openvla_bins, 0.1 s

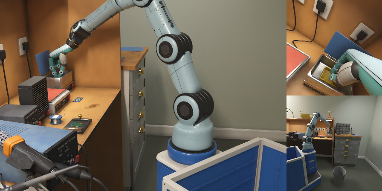R -426 -103 1728, -4 97 25, -99 -7 12, 0, tips 18 48 148, 21 65 149, 8 53 75, -12 51 67, -26 49 61. Camera 1282, 0 -96 -29

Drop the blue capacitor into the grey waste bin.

128 120 125 128 125 129 1 128 128 128 128 128 128 128 128 128 128 128 128 128 128 128
